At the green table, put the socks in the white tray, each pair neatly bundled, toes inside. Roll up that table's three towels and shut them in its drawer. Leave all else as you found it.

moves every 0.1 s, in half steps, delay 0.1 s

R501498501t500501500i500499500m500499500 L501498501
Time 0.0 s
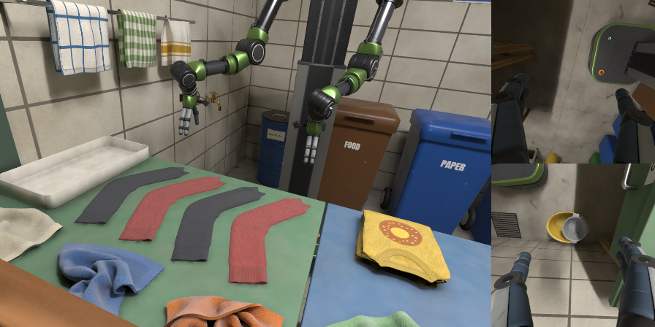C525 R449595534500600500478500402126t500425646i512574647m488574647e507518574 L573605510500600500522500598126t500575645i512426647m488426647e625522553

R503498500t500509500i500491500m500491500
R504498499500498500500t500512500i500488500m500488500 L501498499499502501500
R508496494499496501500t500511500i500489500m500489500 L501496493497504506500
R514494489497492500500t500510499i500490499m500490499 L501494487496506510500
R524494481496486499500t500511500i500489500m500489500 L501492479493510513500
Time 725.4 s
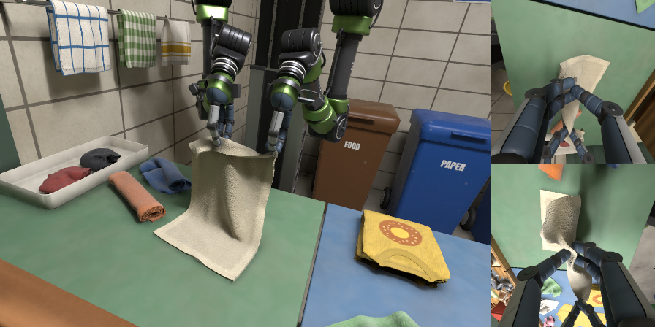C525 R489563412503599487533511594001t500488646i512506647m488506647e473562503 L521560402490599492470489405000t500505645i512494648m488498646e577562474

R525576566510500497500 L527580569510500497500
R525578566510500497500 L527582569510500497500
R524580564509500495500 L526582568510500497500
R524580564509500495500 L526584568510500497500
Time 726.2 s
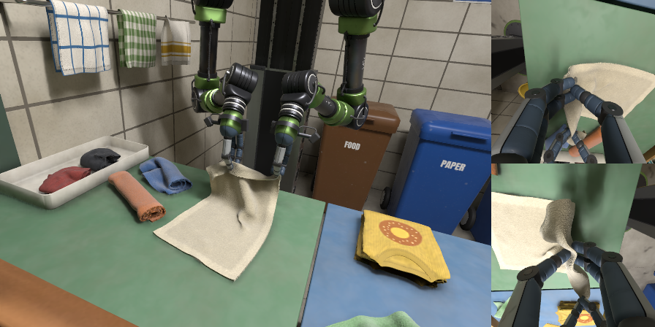C525 R497588433507600497534500594001t500488646i512506647m488506647e464561525 L529587424493600502470500405000t500504645i512494648m488498646e602555495

R524578560507500496500 L526580563508500498500
R519572551507500496500 L522576556
R518566543505500497500 L518572547506500499500
R512556532505500497500 L514562536
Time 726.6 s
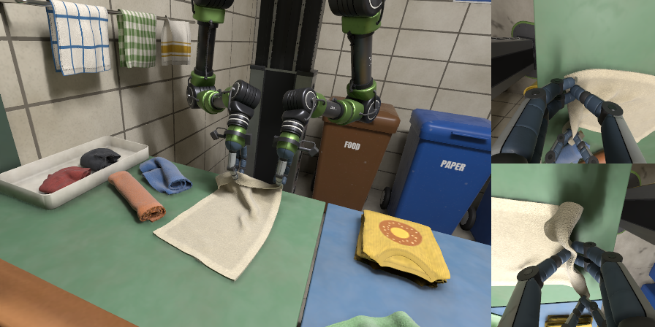C525 R501601442508600501534496594001t500488646i512506647m488506647e459560531 L533600434495600506470504405000t500504645i512494648m488498646e612550498

R508546525 L510554524504500498500
R506534517504500498500 L506542517504500498500
R504526512 L504532512
R502518508 L502520508
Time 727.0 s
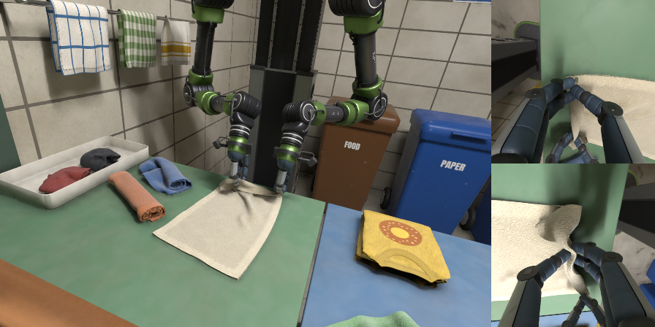C525 R503608446509600504534494594001t500488646i512506647m488506647e457559533 L535608438495600508470506405000t500504645i512494648m488498646e614549498

L502512504
L501506502
hold
hold
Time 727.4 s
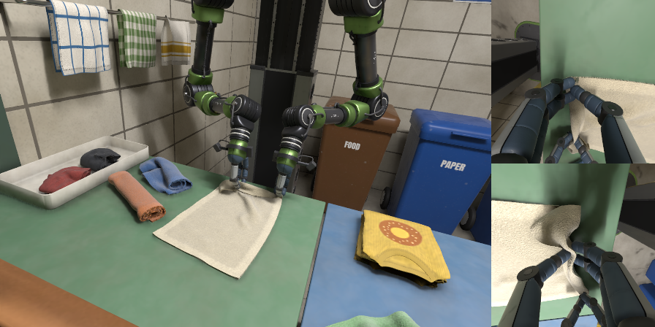C525 R503610447509600504534493594001t500488646i512506647m488506647e457559533 L535611438495600509470507405000t500504645i512494648m488498646e615548498

hold
hold
hold
R500502500 L500500500
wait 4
Rt500508496i500494497m500495497 Lt500494497i500507496m500503498
